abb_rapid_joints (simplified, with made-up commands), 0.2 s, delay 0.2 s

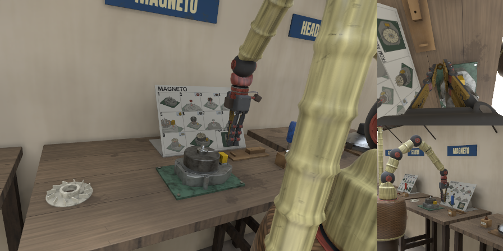R joints -8 21 23 98 0 37 -97, 587 79 106, 1 0 -100, -96 -26 -1, 16. Torso joints 265. Base. Camera -219 340 405, 95 -11 -30, -8 -99 10
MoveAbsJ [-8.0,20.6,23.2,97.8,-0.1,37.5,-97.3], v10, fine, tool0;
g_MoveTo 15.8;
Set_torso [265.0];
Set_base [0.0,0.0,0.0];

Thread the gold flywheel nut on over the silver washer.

MoveAbsJ [-15.1,14.0,23.3,103.4,0.8,38.9,-108.1], v300, fine, tool0;
g_MoveTo 6.5;
